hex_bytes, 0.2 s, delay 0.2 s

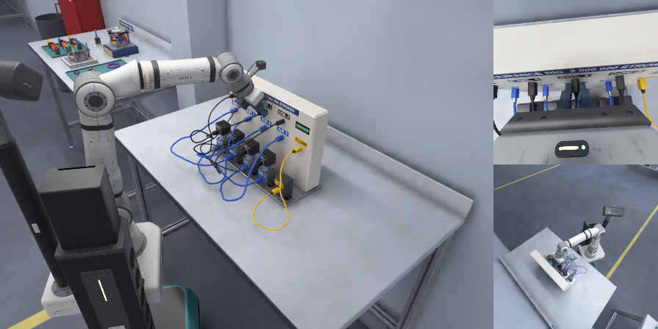R 50 575 1105, 46 82 36, 62 0 -78, 14. Base. Camera 811, 0 58 81, 100 0 0

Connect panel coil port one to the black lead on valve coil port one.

8018017FE8017F2800BEB800800800
